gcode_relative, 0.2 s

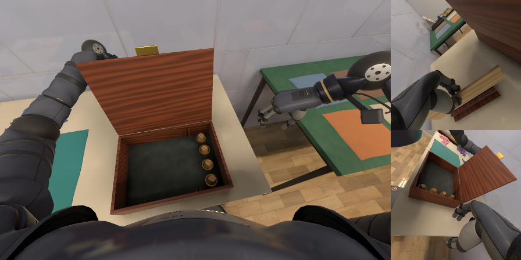R 376 -253 192, 0 0 -100, 22 98 0, 49, tips 15 15 125, 24 79 125, 7 79 125, -10 40 66, -22 39 59. L 614 242 105, 0 0 -100, -20 98 0, 0, tips 16 -39 124, 25 -54 125, 6 -54 125, -10 -42 57, -22 -42 52. Base. Head 0 57. Camera 120 0 556, 54 0 -84, 0 -100 0

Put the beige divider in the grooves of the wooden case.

T1 G91 G1 X0.0 Y0.0 Z0.0 A0.0 B0.0 C0.0 S49.8
T2 G91 G1 X-2.9 Y21.8 Z15.1
T2 M100 (ring) -0.3 -1.2 -0.5
T2 M100 (little) -0.5 -0.8 -1.2
